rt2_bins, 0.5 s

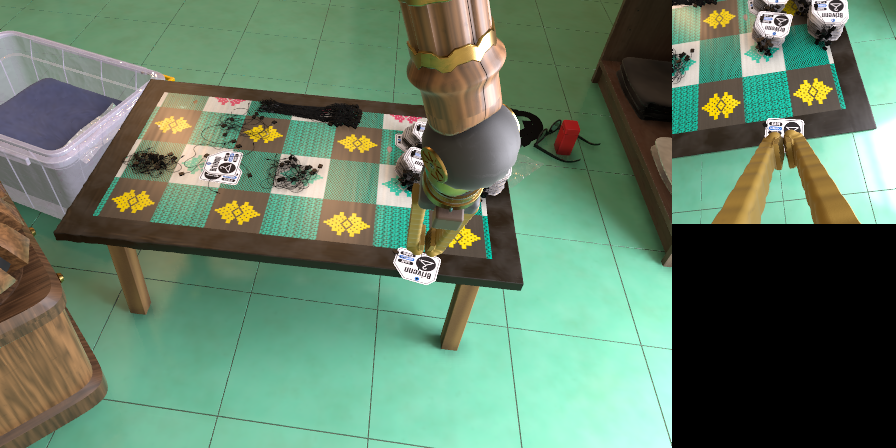R 744 -531 103, 31 31 -90, 70 -71 0, 1. Camera 237 -897 737, 47 53 -71, 78 -63 4

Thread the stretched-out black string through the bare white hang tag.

0 128 128 124 128 128 128 246
